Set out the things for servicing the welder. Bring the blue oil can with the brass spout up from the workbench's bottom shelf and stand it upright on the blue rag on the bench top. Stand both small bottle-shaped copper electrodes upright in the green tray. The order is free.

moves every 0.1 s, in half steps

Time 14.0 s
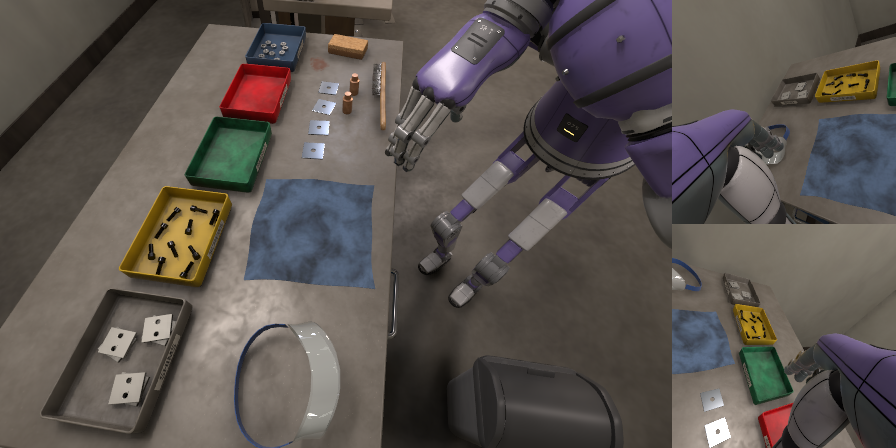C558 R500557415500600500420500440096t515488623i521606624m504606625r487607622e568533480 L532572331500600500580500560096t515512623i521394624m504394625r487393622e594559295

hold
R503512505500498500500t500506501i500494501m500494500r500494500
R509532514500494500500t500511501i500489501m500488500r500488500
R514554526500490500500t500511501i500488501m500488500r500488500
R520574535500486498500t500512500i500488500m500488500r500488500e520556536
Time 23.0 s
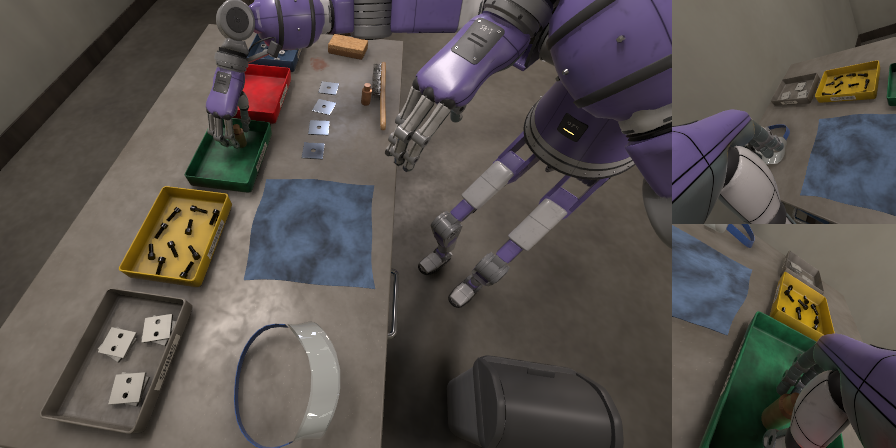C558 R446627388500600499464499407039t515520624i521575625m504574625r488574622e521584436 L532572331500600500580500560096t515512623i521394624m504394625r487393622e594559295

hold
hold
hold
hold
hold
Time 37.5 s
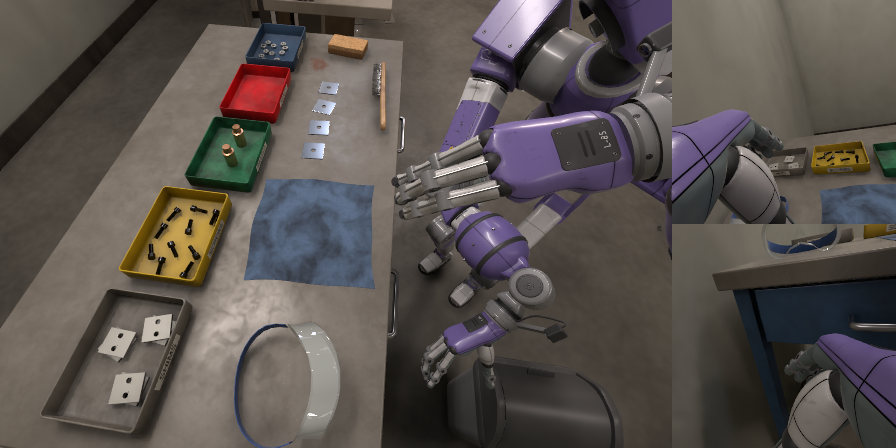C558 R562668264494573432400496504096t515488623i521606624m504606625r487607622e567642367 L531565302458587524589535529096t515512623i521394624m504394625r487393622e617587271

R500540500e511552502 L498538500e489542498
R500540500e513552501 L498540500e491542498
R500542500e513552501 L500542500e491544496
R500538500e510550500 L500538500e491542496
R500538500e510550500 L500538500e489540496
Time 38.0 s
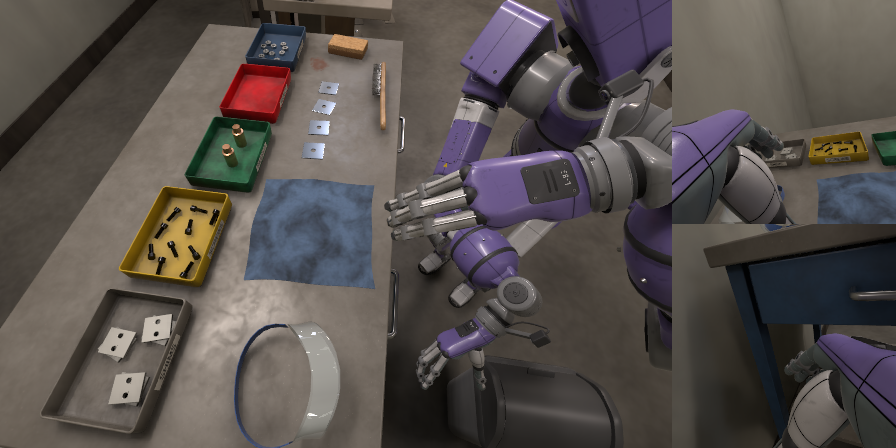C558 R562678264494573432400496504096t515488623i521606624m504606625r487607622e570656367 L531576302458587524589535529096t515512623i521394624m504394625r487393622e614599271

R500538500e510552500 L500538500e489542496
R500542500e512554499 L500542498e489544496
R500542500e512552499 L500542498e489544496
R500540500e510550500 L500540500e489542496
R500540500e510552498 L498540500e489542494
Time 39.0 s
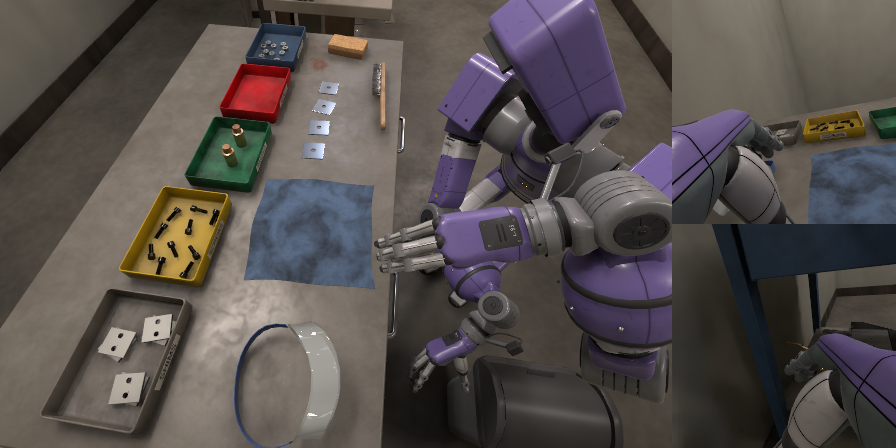C558 R562700264494573432400496504096t515488623i521606624m504606625r487607622e576685367 L531598302458587524589535529096t515512623i521394624m504394625r487393622e608623268

R500540500e514554497 L500540500e485544495
R500540500e514554497 L500540500e485544495
R500538500e514552497 L500538500e485540495
R498536500e514550497 L502536502e485538495
R500538500e516552497 L502538502e485540495
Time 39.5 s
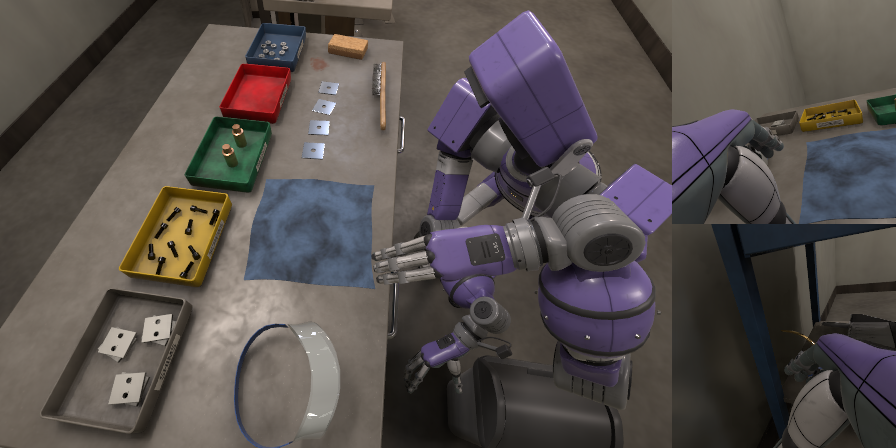C558 R562711264494573432400496504096t515488623i521606624m504606625r487607622e580700367 L531609302458587524589535529096t515512623i521394624m504394625r487393622e605635266

R500538500e518552498 L500538500e485542495
R500536500e520548498 L500536500e487540495
R500538500e524548499 L502538502e487540495
R500538500e524546499 L502536502e487538495
R500530500e518542496 L500530502498500500500e485534497
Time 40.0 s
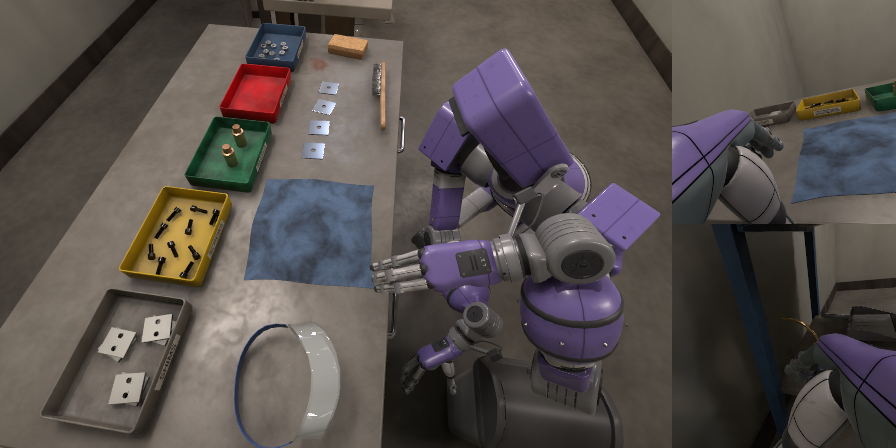C558 R562721264494573432400496504096t515488623i521606624m504606625r487607622e585713367 L531619303458587524589535529096t515512623i521394624m504394625r487393622e601646265

R500522500e509536496 L500522502e485526499
R500514500e503522497 L502514500e490518500
R502506500e500508500 L502506500
hold
hold
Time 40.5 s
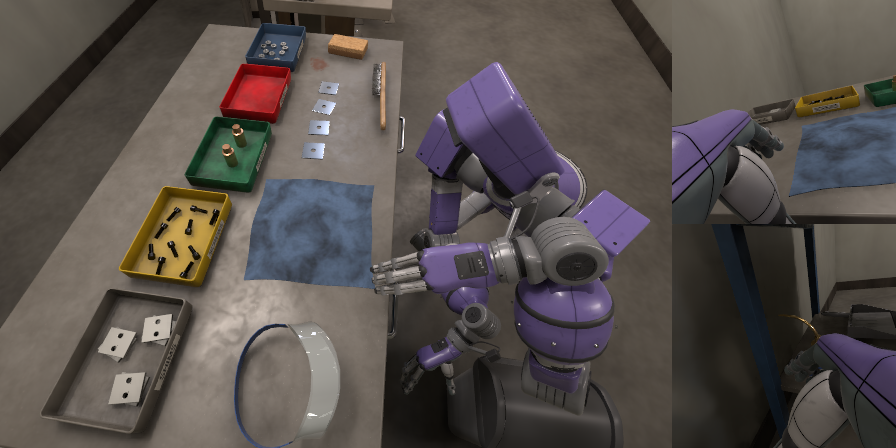C558 R562723264494573431400496504096t515488623i521606624m504606625r487607622e587718366 L532621303457587523589536529096t515512623i521394624m504394625r487393622e599650264

hold
hold
R484504501498508502500e483500498
R464508506497518503500e466500495
R443512511494526501500e453496492
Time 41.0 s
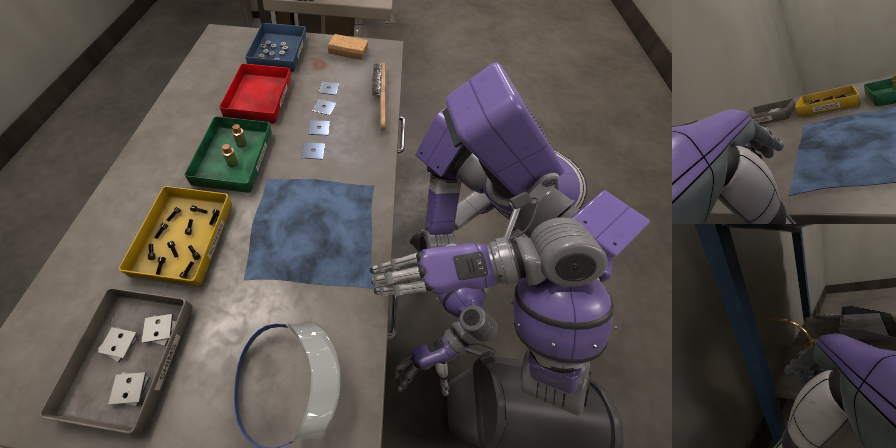C558 R557724265487571431401495513096t515488623i521606624m504606625r487607622e583718365 L531621303457587523589535529096t515512623i521394624m504394625r487393622e599650264

R431514511492532502500e444490490
R425516512492536502500e438484487
R419520514490536502500e433480484
R413522515491536504500e433476486
R412524517491536504500e435472486
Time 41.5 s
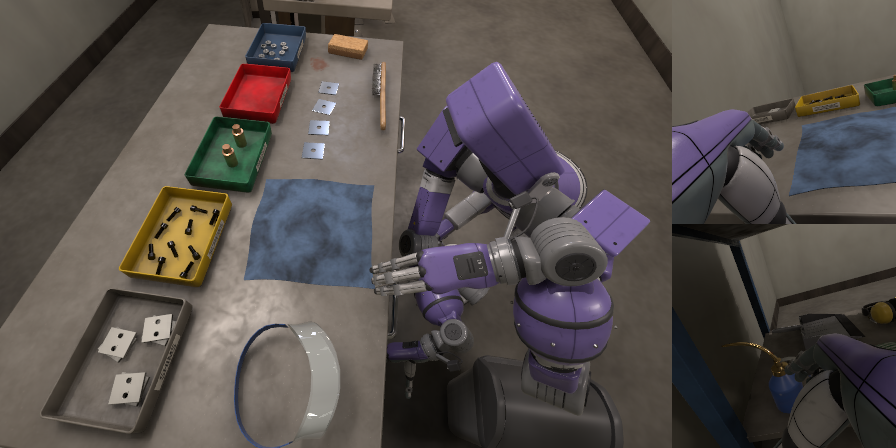C558 R537728268465565433409495542096t515488623i521606624m504606625r487607622e566714362 L531621303457587523589535529096t515512623i521394624m504394625r487393622e599650264

R407528523490534502500e436472490
R403534525490530502500e438474495
R405540531490522502500e435478510
R414548537490510500500e445496531
R424560545492492500500
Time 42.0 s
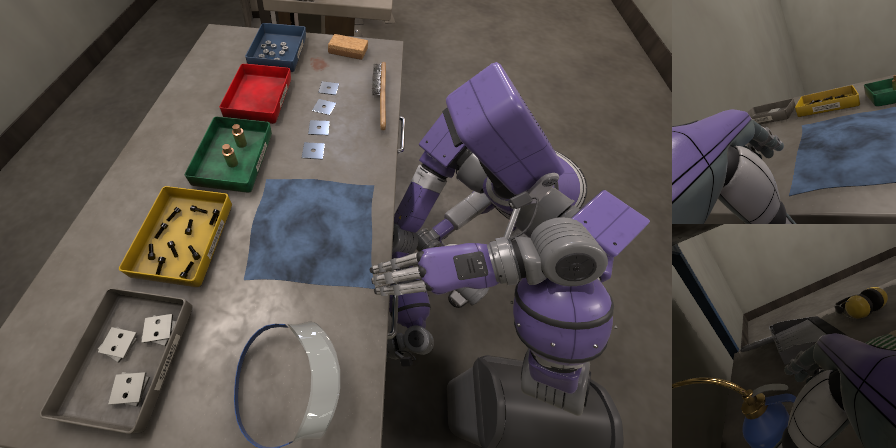C558 R509740277449557436421499562096t515488623i521606624m504606625r487607622e550708364 L531621303457587523589535529096t515512623i521394624m504394625r487393622e599650264

R437570551494476501500
R449576554495468503500
R458578552495468503500
R472564541496476501500e475510563
R483546526498486500500e485502534
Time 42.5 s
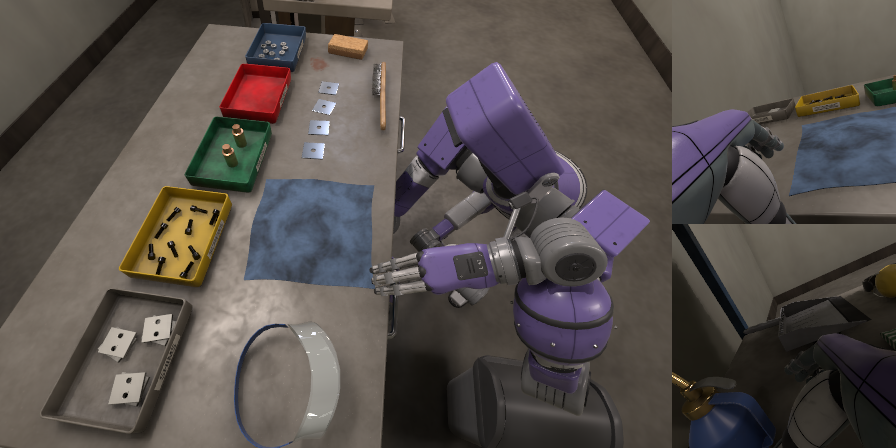C558 R498758289465553423409499542096t515488623i521606624m504606625r487607622e540714385 L531621303457587523589535529096t515512623i521394624m504394625r487393622e599650264

R492524512
hold
hold
R500500500
R504500499500502500500 L500500500
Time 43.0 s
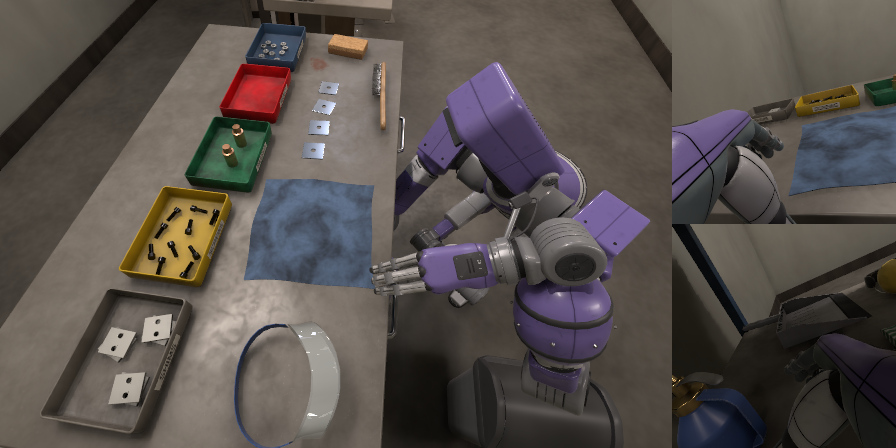C558 R497760290465553423409499541096t515488623i521606624m504606625r487607622e539714387 L531621303458587523589535529096t515512623i521394624m504394625r487393622e599650264

R520496500502508498500
R539492500503516497500
R555488498505526497500
R556488496505532497500
R517492486507524494500
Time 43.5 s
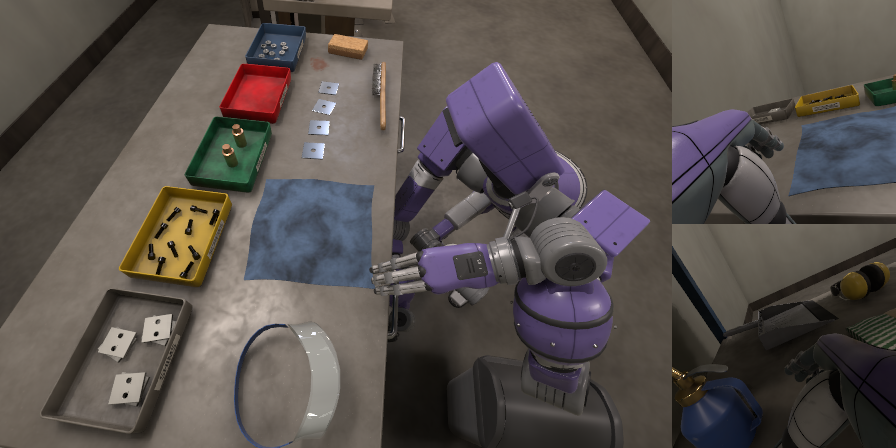C558 R508758289453557433418500558096t515488623i521606624m504606625r487607622e548717380 L531621303458587523589535529096t515512623i521394624m504394625r487393622e599650264

R473504481507512494500
R460514495
R469518509502498500500e484494503
R484514510
hold
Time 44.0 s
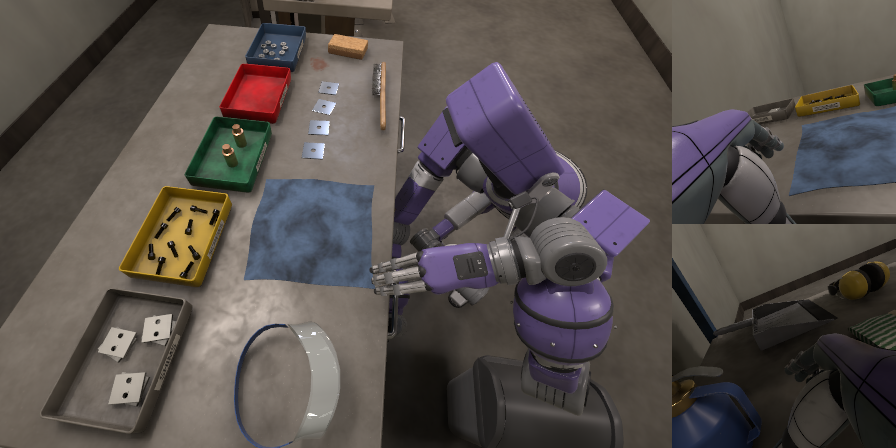C558 R501761289452560436420500559096t515488623i521606624m504606625r487607622e547714376 L531621303458587523589535529096t515512623i521394624m504394625r487393622e599650264

hold
hold
R492502490500492500500
R484504475500484500500
R474504459498476500500
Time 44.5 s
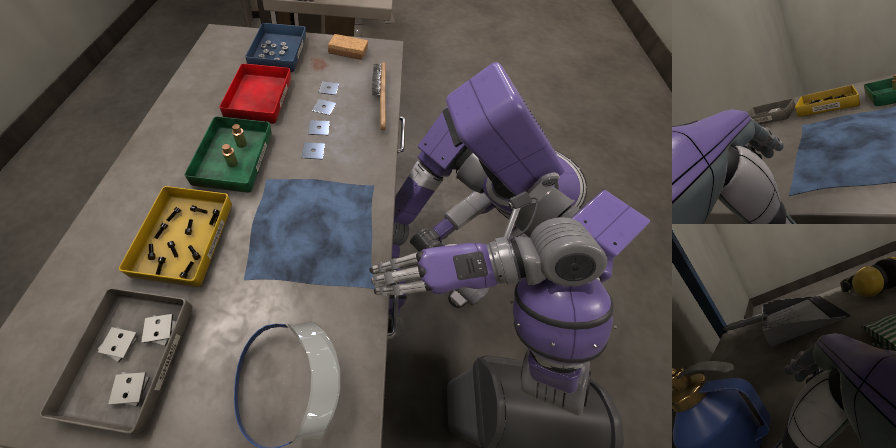C558 R499761286456560433416500555096t515488623i521606624m504606625r487607622e546713375 L531621303458587523589535529096t515512623i521394624m504394625r487393622e599650264

R469504443496470501500
R465504436498472500500e487466458
R472504439500480500500e493456442
R479500451500488500500e506460443
R484498467
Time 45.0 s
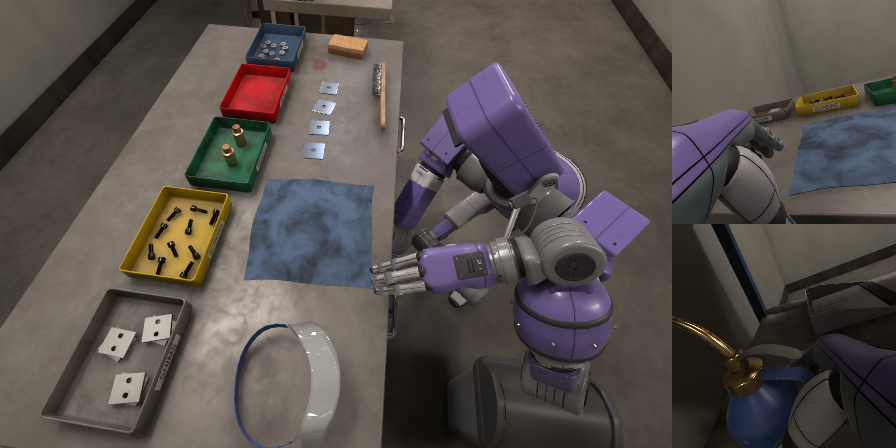C558 R491762270471559424407500536096t515488623i521606624m504606625r487607622e544705363 L531621303458587523589535529096t515512623i521394624m504394625r487393622e599650264

R492500483500498500500
hold
hold
hold
Rt500507501i500498501m500496500r500497500
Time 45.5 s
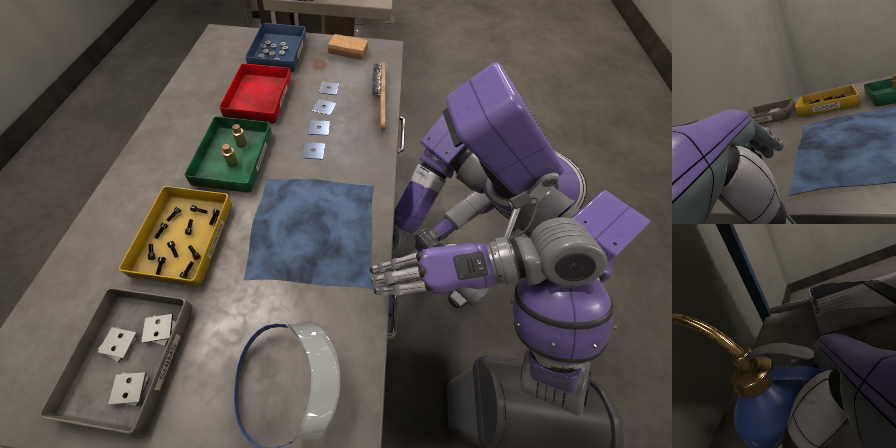C558 R491762268471558424406500535096t515488623i521606624m504606625r487607622e546702360 L531621303458587523589535529096t515512623i521394624m504394625r487393622e599650264

Rt500509501i500495501m500494500r500495500
Rt500508501m500494500
Rt500506500i500494500m500494500r500495500
Rt500506500i500495500m500494500r500495500
Rt500506500i500495500m500494500r500495500
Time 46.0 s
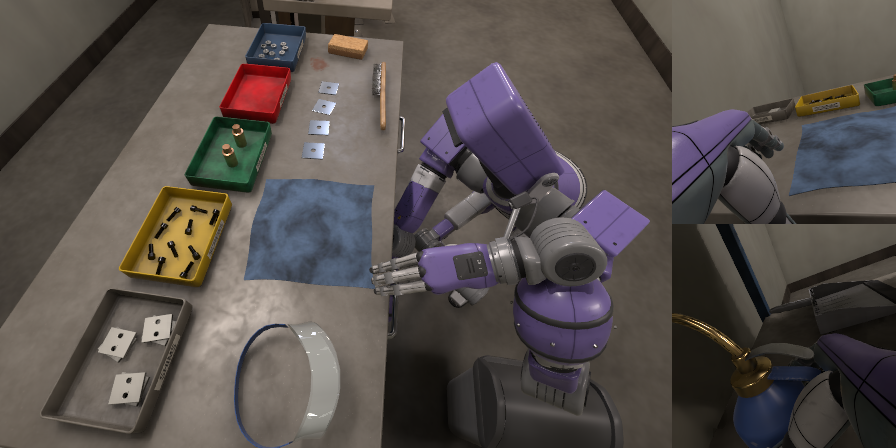C558 R491762268471558424406500535081t515501624i521597625m504596625r487598622e546702360 L531621303458587523589535529096t515512623i521394624m504394625r487393622e599650264

Rt500506500i500494500m500494500r500495500
Rt500507500i500495500m500494500r500495500
Rt500502500i500495500m500495500r500495500
Ri500499500m500495500r500495500
Rt500509500i500496500m500498500r500493500
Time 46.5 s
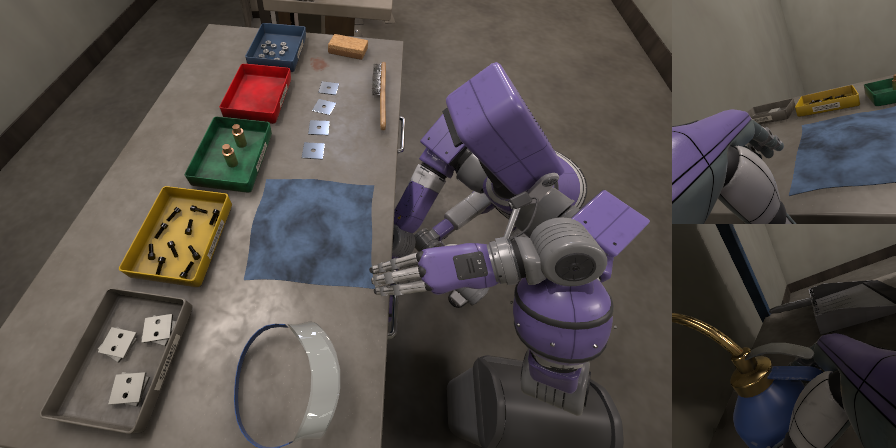C558 R491762268471558424406500535073t515503624i521592625m504590625r488591622e546702360 L531621303458587523589535529096t515512623i521394624m504394625r487393622e599650264

Rt501524499i500488501m500495500
Rt502537495i500481500m500491499
Rt503539493i500478499m500489499
R500498500i500477499m500487499r500498500
R498484500r500495500
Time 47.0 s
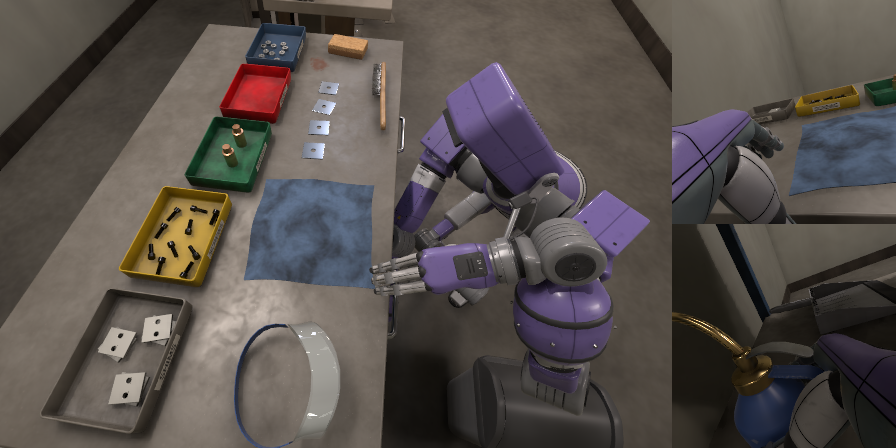C558 R491762268471559424406500535069t515507624i521592625m504591625r488587622e546703360 L531621303458587523589535529096t515512623i521394624m504394625r487393622e599650264

R500472500r500494500e471496519
R502468500e471492517
R500472500e479496515
R500484500
hold
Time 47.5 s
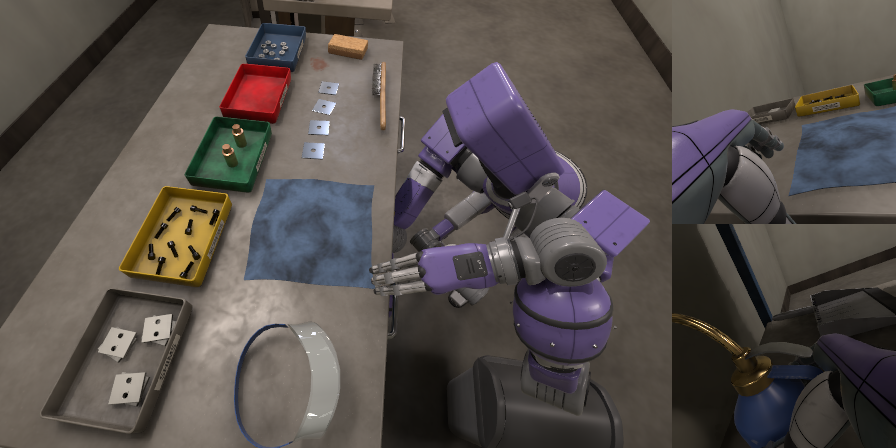C558 R491756268471559424406500535069t515507624i521591625m504591625r487586622e541702364 L531621303458587523589535529096t515512623i521394624m504394625r487393622e599650264

hold
hold
R521496502498506500500
R546496502498514500500
R573494504500518500500
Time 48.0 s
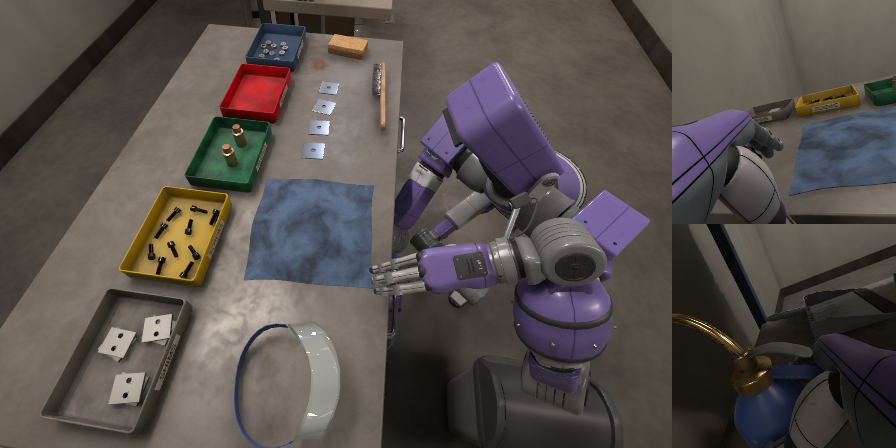C558 R497756269466558426409500542069t515507624i521591625m504591625r487586622e543703364 L531621303458587523589535529096t515512623i521394624m504394625r487393622e599650264

R590488509500518500500e523512491
R601484512500516500500e518510496
R604478516500510500500e521516502
R605472520500502500500e516522515
R602466525498494502500e505522523
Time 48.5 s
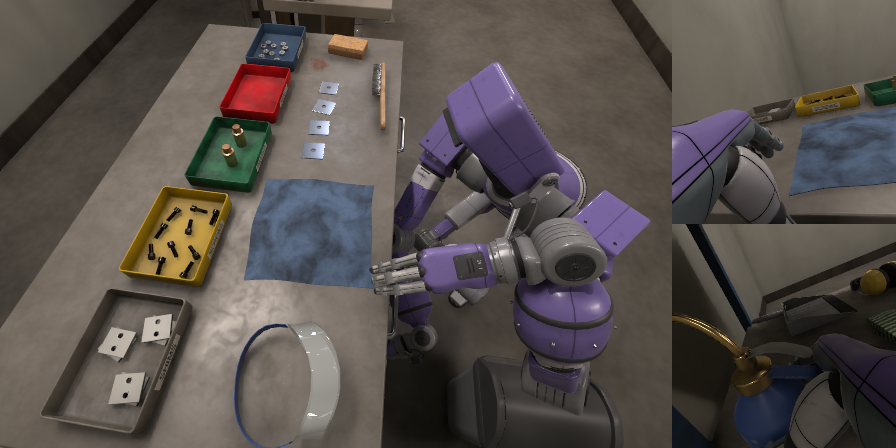C558 R524750274460558429413500549069t515507624i521591625m504591625r487586622e548708365 L531621303457587523589535529096t515512623i521394624m504394625r487393622e599650264

R597462530500484500500e500528539
R591456533500476500500e508538554
R588452536498470500500e505538558
R584450537498466502500
R582450535500468502500
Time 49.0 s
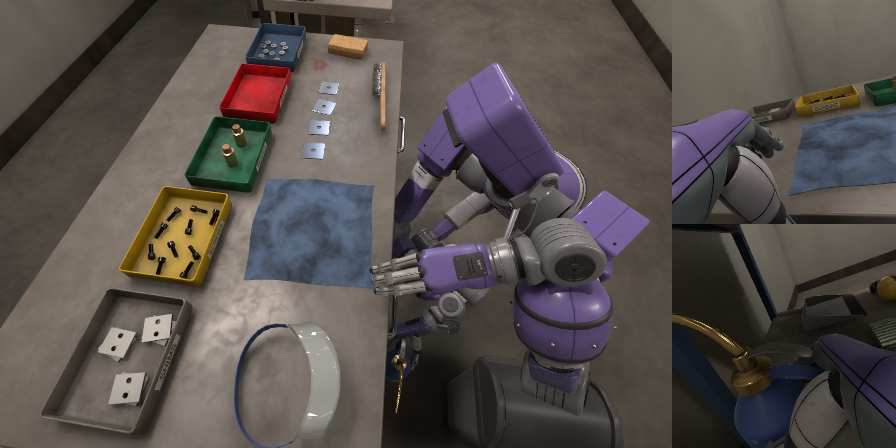C558 R549738283479558421403500526069t515507624i521591625m504590625r487585622e548716378 L531621303458587523589535529096t515512623i521394624m504394625r487393622e599650264

R577456532500474500500
R559470524500484500500
R541484518498492500500e521516514
R522494507e521514510
hold
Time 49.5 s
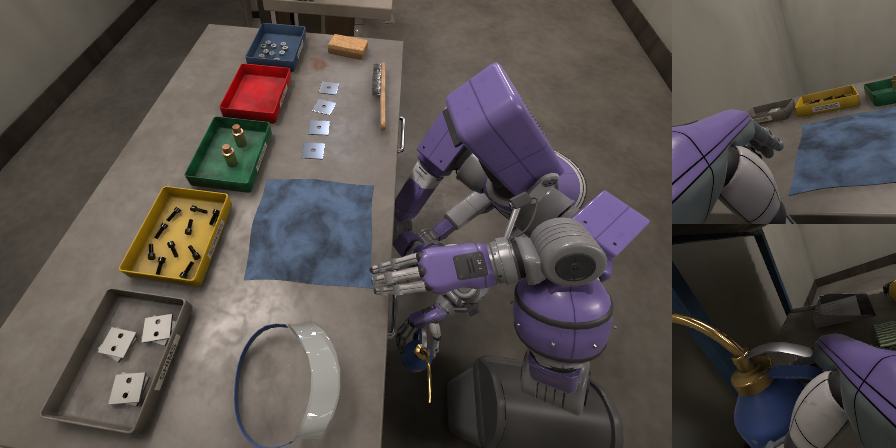C558 R561732288487558419401500516069t515507624i521591625m504590625r487585622e551719382 L531621303458587523589535529096t515512623i521394624m504394625r487393622e599650264

R500498500500500500500
hold
hold
R500496500 L500496500
R502488500e502490500 L500490500e500492502
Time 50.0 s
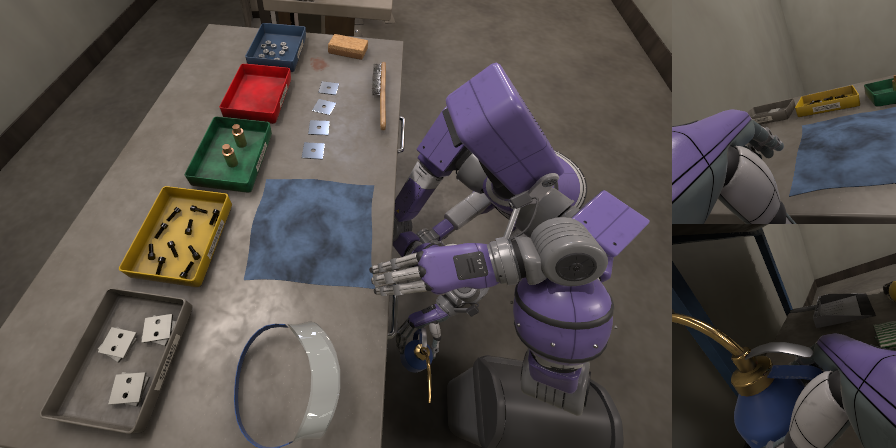C558 R561732288487558420401500516069t515507624i521591625m504590625r487585622e551719382 L531621303458587523589535529096t515512623i521394624m504394625r487393622e599650264

R502480500e502480502 L502482502e503486503
R500476502e503474503 L502476502e503480505
R500470502i499476499e503468503 L500472502e505474505
R500462500e503460503 L500464502e506466507
R500456500e505454503 L502456502e508460508
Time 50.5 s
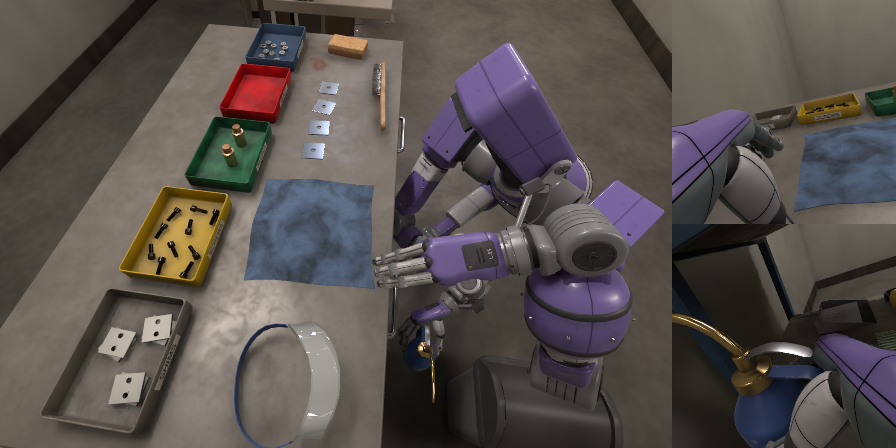C558 R561724288487558419401500516069t515507624i520591625m503590625r487585622e551712383 L532612303457587523589535529096t515512623i521394624m504394625r487393622e599643266

R500452500e505452503 L502452502e508456508
R500446500e505450503 L502448502e506452511
R500450502498500502500e505450503 L500452502e508454510
R500452500e503448505 L500452500498500502500e510456508
R500458500e505450505 L500458500e510460508
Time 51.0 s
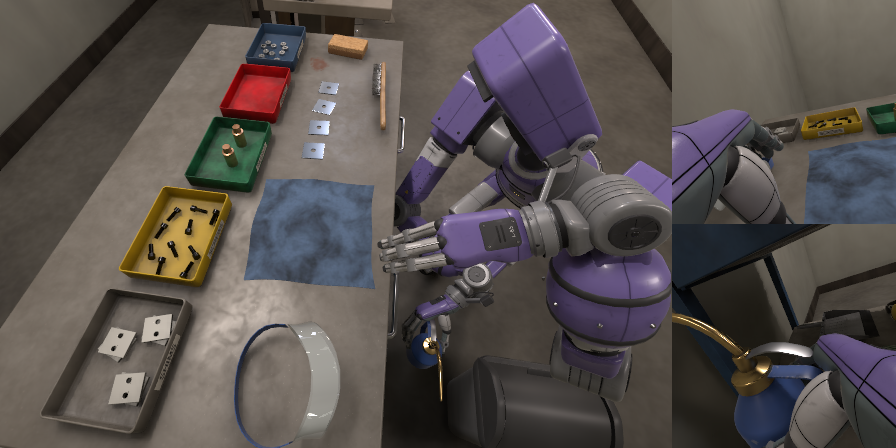C558 R561712288487557419401499516069t515507624i520591625m503590625r487585622e553698384 L532600303457587523589536529096t515512623i521394624m504394625r487393622e602631269

R500456500e505448505 L500458500e510458508
R500458502e505450505 L500460500e510460508
R500458502e503450505 L502458500e510458508
R500454500e505448505 L500456500e510456508
R500456500e505450505 L500458502e508458508
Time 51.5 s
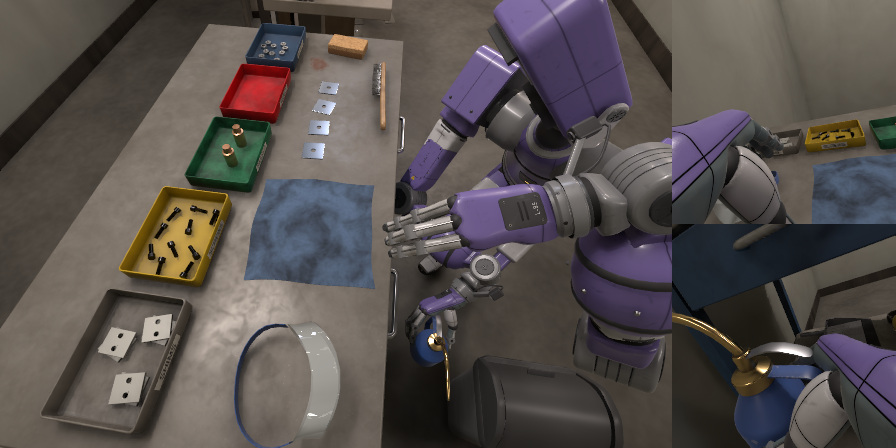C558 R561699288486557419401499516069t515507624i520591625m503590625r487585622e554684385 L532587303457587523589536529096t515512623i521394624m504394625r487393622e604619271

R500458500e505450505 L500460500e508460508
R500458502e503450505 L500460500e508458508
R500456502e503450503 L500458500e510456508
R500458500e503452503 L500460500e508460507
R500458500e503454503 L500458500e506458507
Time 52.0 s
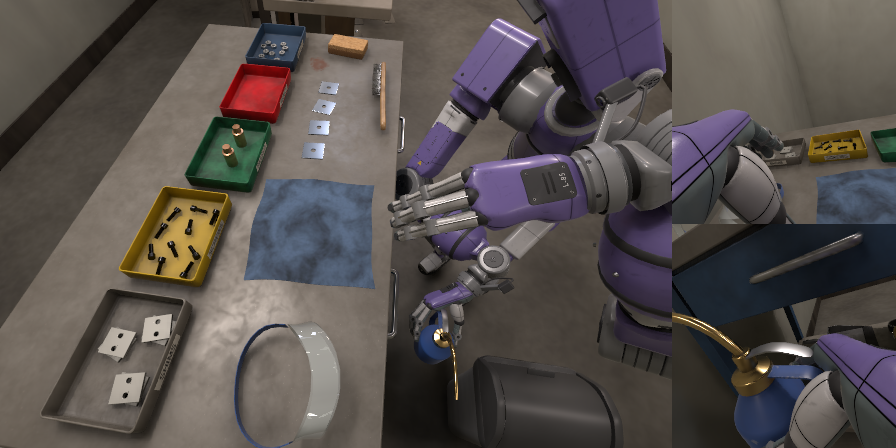C558 R561689288487557419401499516069t515507624i520591625m503590625r487585622e555671386 L532577303457587523589536529096t515512623i521394624m504394625r487393622e606607273

R500456500e503454503 L500458500e506458507
R500458500e503454503 L500460500e506460507
R500462500e503456503 L500464500e506462507
R500460500t502537493e503456503 L500460500e506460507
R500460502e502456502 L500462500e505460505
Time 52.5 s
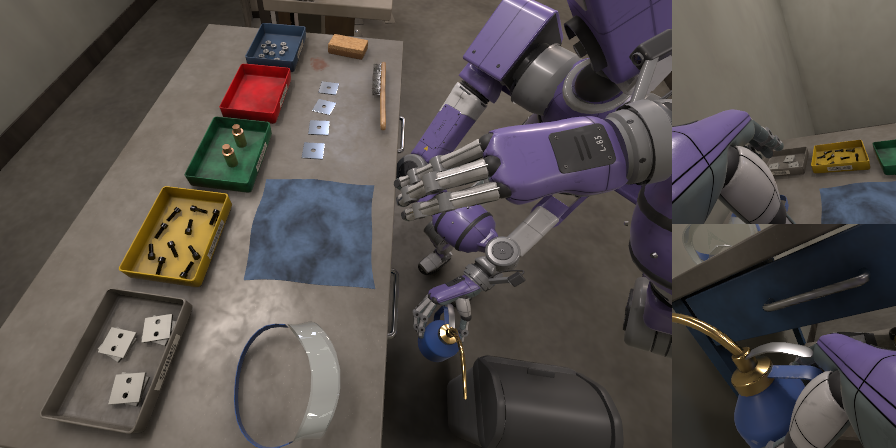C558 R561677288487557419401499516069t515507624i520591625m503590625r487585622e556658387 L532565303457587523589536529096t515512623i521394624m504394625r487393622e608596275

R500454500e500456502 L500458500e504458507
R500456500e500456502 L500458500e503458505
R500458500e502458502 L500460500e503460505
R500462500e502458502 L500462500e503462505
R500458500e500456502 L500458500e503460505
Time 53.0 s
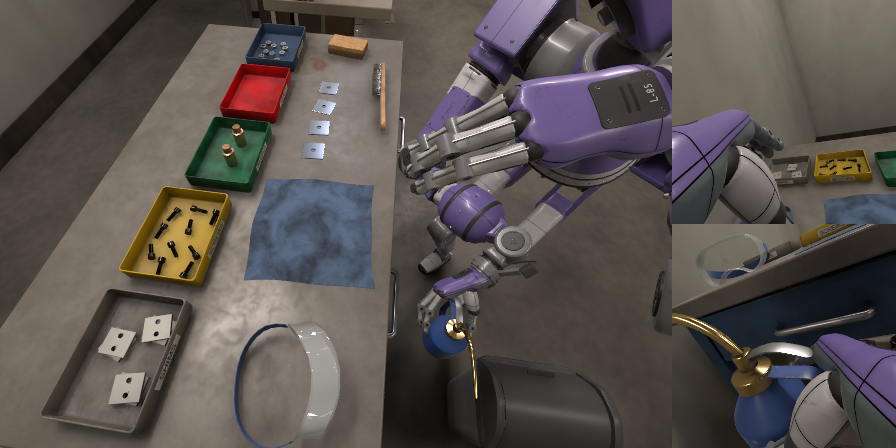C558 R561665288486557419401499516069t515507624i520591625m503590625r487585622e557646387 L532554303457587523589536529096t515512623i521394624m504394625r487393622e609585277

R500456502e500456502 L500458500e503458505
R500456502e500456502 L500458500e501458506
R500456500e500456500 L500458500e501458506
R498456500e500456500 L500456500e503456505
R500458500e500458502 L500460500e503460505
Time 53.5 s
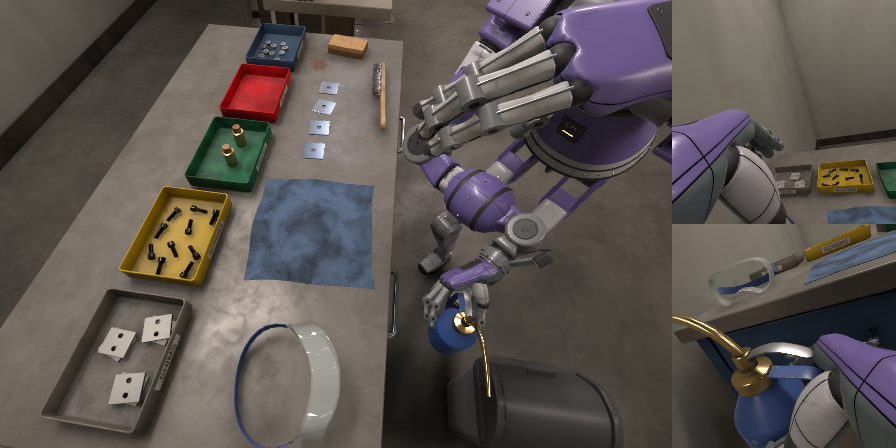C558 R561654288487557419401499516069t514507624i520591625m503590625r487585622e557634387 L532543303457587523589536529096t515512623i521394624m504394625r487393622e610574278

R500456500e500456500 L500458502e503458505
R500454500e500454500 L500456500e503456505
R500458502e502456502 L500460500e503460505
R500458500e502456502 L500460500e504460507
R500458500e502454502 L500458500e504458507
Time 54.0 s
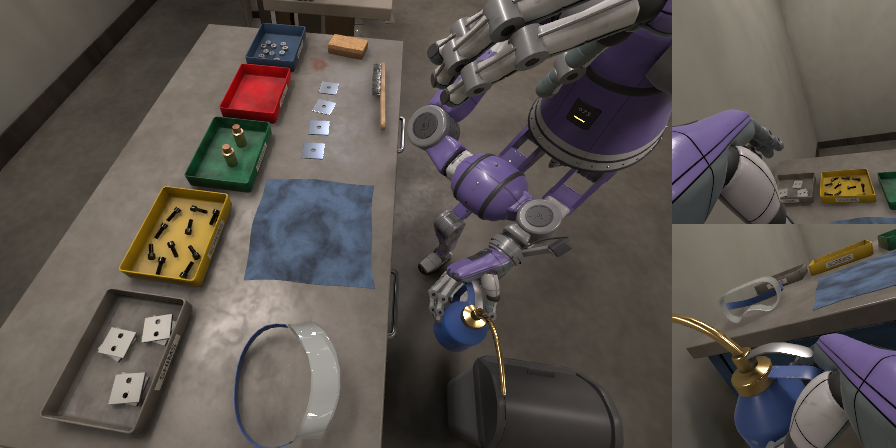C558 R561642288487557419401499516069t514507624i520591625m503590625r487585622e557622388 L532531303457587523589536529096t515512623i521394624m504394625r487393622e610563280

R500458500e502452502 L500458502e506458507
R500458502e503450503 L500460502e506458507
R500464502e505450505 L500466500e508464507
R500472502e507450505 L500472500e510468508
R500476500e505460503 L500478500e508474507
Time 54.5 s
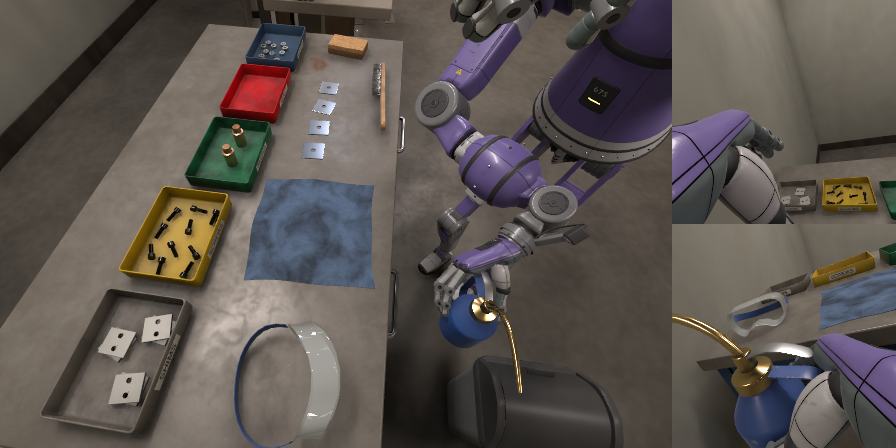C558 R561633288486557419401499516069t514507624i520591625m503590625r487585622e559609388 L532522303457587523589537529096t515512623i521394624m504394625r487393622e612552282

R502486502502500498500e504478501 L500488498502500498500e503486505
Re502490502
L500496500
hold
hold
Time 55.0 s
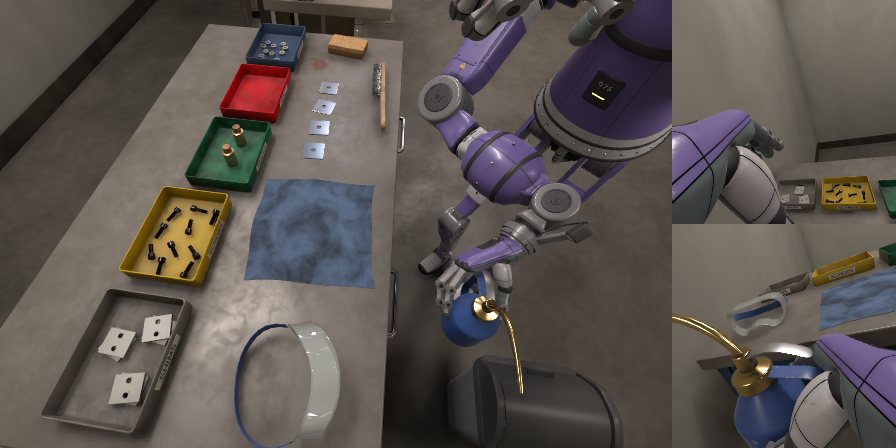C558 R561633288487558420401500516069t514507624i520591625m503590625r487585622e559606389 L531522303458587524589535529096t515512623i521394624m504394625r487393622e613550283

R500496500
hold
R498492502
R490476508
R475462518
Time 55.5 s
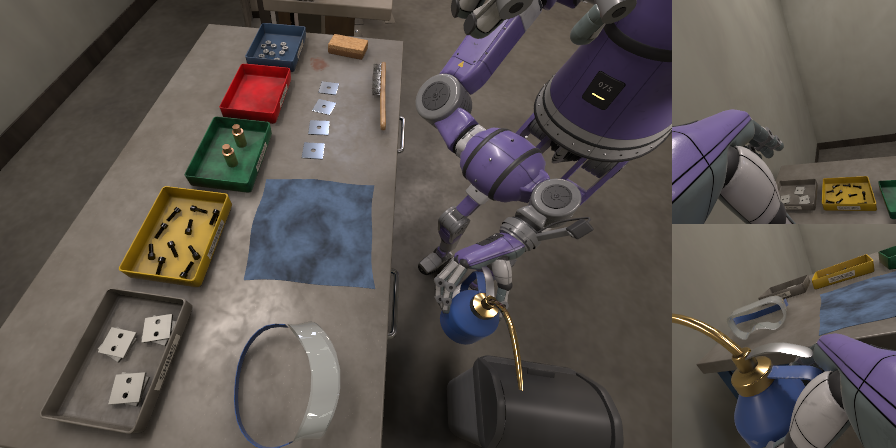C558 R560630289487558420401500516069t514507624i520591625m503590625r487585622e558606390 L532521303458587524589535529096t515512623i521394624m504394625r487393622e613550283

R457446530
R445440539500502500500e450476536
R433442548e446470543
R425448551500502500500e447472555
R420458555500504500500e452472562
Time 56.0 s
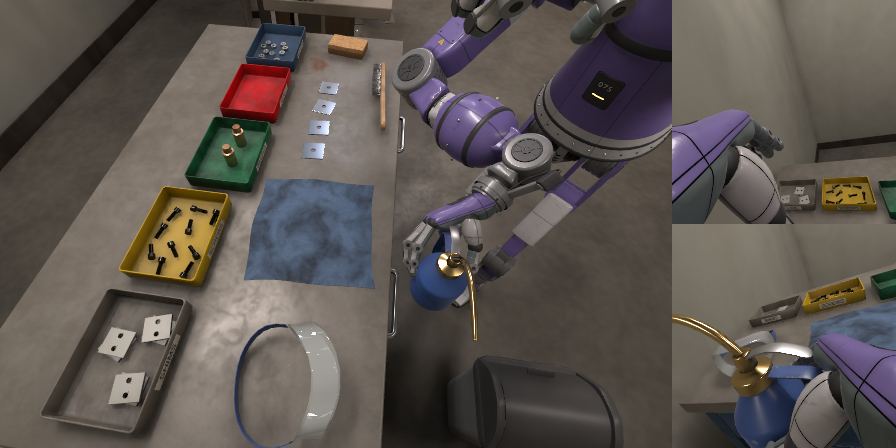C558 R542616301486558420402500518069t514507624i520591625m503590625r487585622e546600401 L531521303458587524589535529096t515512623i521394624m504394625r487393622e613550283

R414468558e455472567
R413478558500504502500e461472572
R411484559500504502500e469474572
R411488559500504500500e475472573 L500498500
R413496560500504500500e479472572
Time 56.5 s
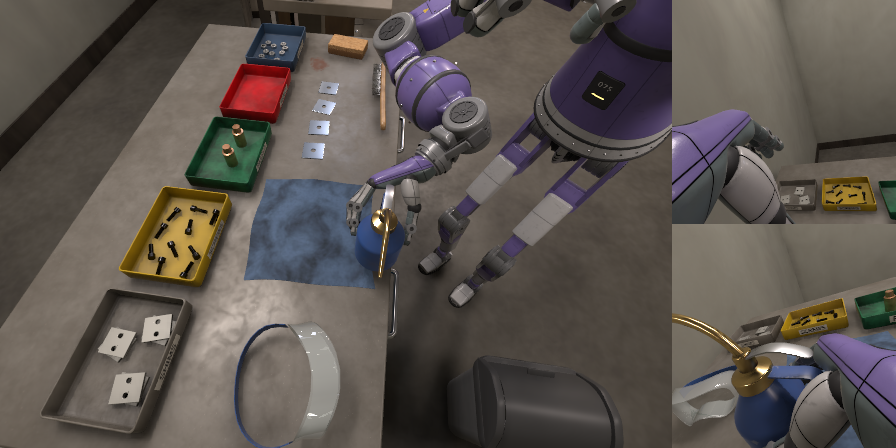C558 R521612315483559421402500520069t514507624i520591625m503590625r487585622e536592420 L531521303458587524589535529096t515512623i521394624m504394625r487393622e613550283

R411500561500506500500e485472569
R416504555e491474561
R423506550500504500500e494476555
R432510546e497482544
R447514536498504502500e499488533
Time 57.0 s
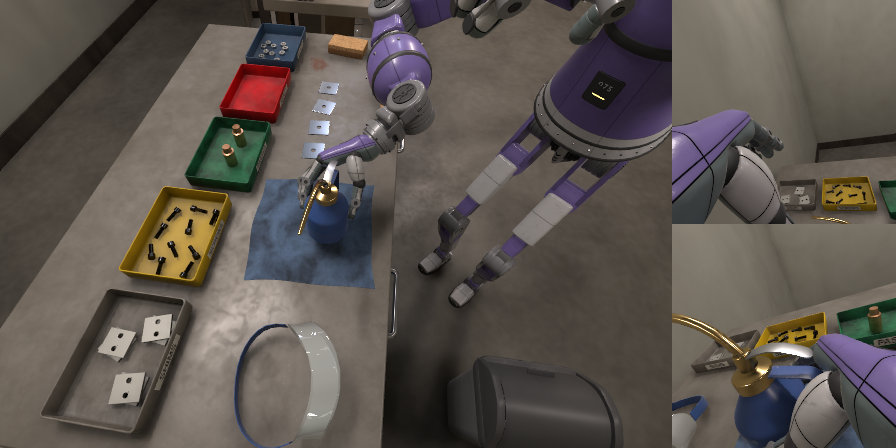C558 R497614330480559421403500524069t514507624i520591625m503590625r487585622e533586436 L531521303458587524589535529096t515512623i521394624m504394625r487393622e613550283

R459518529
R477520517
R488518509
hold
hold
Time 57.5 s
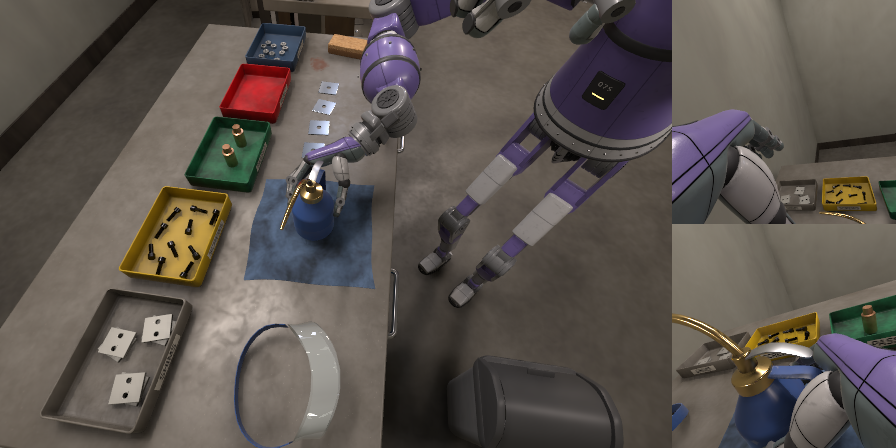C558 R492618333479558421403500525069t514507624i520591625m503590625r487585622e534586439 L531521303458587524589535529096t515512623i521394624m504394625r487393622e613550283

hold
hold
hold
R500500500
R500504500
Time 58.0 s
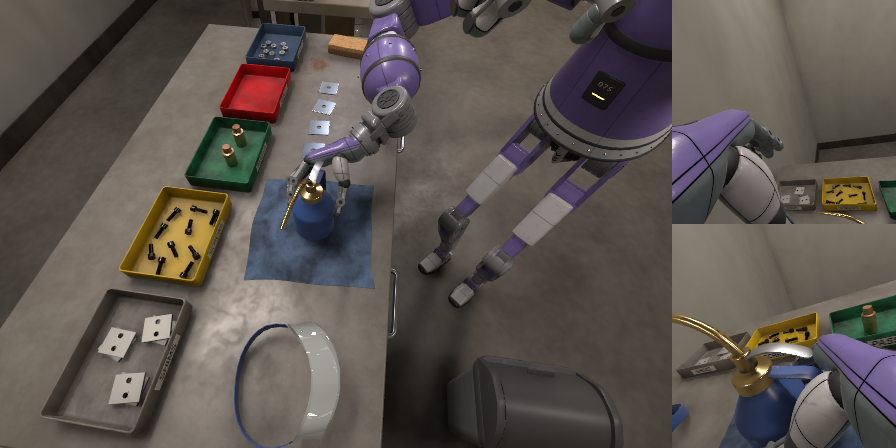C558 R492619333479558421403499525069t514507624i520591625m503590625r487585622e534586439 L531521303458587524589535529096t515512623i521394624m504394625r487393622e613550283

R500506502
R500508502
R500508500
R500508500
R500508500
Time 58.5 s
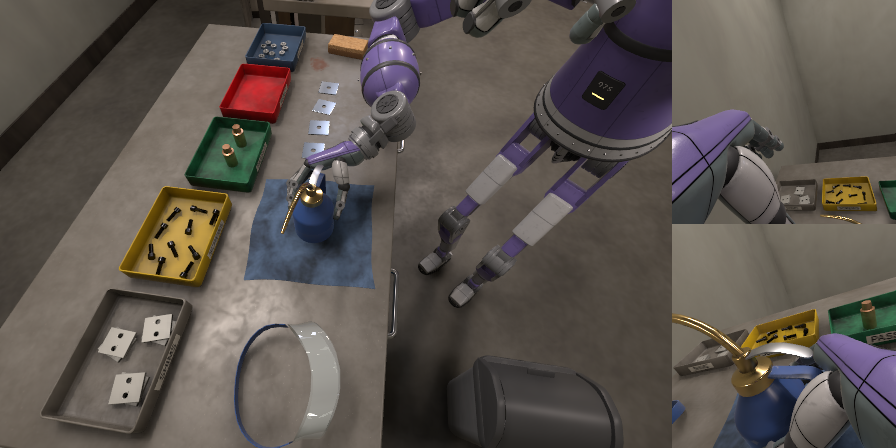C558 R492621333479558421403499525069t514507624i520591625m503590625r487585622e535587439 L531521303458587524589535529096t515512623i521394624m504394625r487393622e613550283

R500510502
R502508502
R500498500
R500498500t500537493m501487498
hold
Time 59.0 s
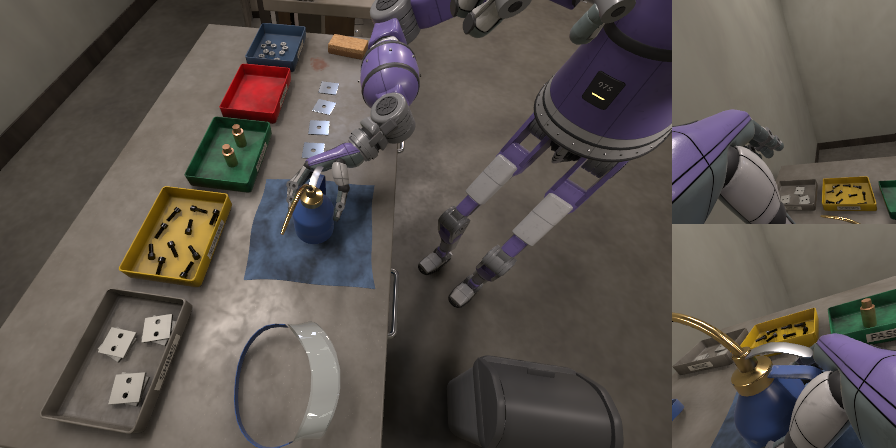C558 R492622333479558421403499525069t515507624i520591625m504590625r487585622e535588439 L531521303458587524589535529096t515512623i521394624m504394625r487393622e613550283

hold
hold
hold
Rt501532495i500480500m501489499
Rt500514500i500492501m500496500r500498500
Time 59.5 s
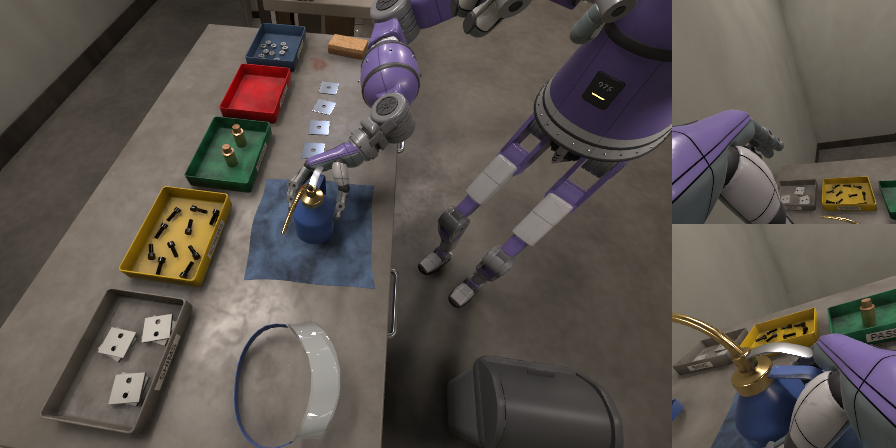C558 R492622333479558421403500525069t515507624i520591626m504590625r487585622e535588439 L531521303458587524589535529096t515512623i521394624m504394625r487393622e613550283

Rt500499500i500501500m500501500r500501500
Rt500499500i500501500m500501500
Rt500499500i500502500m500502500r500502500
Rt500499500i500502500m500502500r500503500
Rt500496500i500504500m500504500r500505500
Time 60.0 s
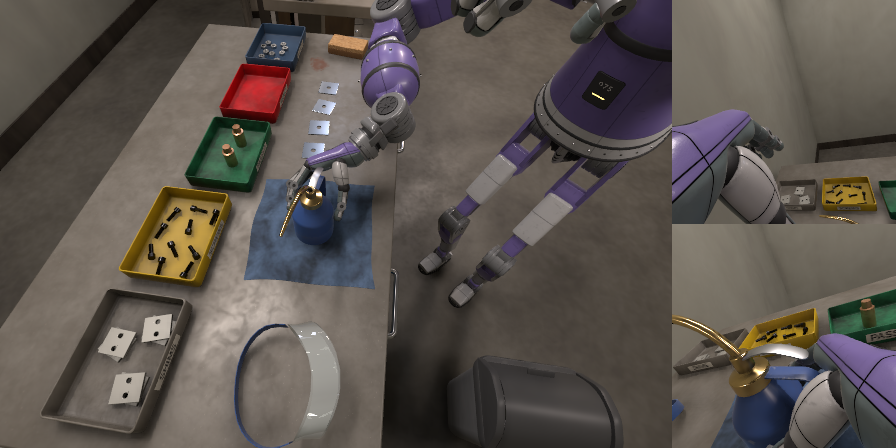C558 R492622333479558421403499525075t515504624i520594626m504593625r487588622e535588439 L531521303458587524589535529096t515512623i521394624m504394625r487393622e613550283

Rt500489500i500509500m500509500r500511500
Rt500486499m500513500r500512500
Rt501488498i501507499r500514500
hold
hold
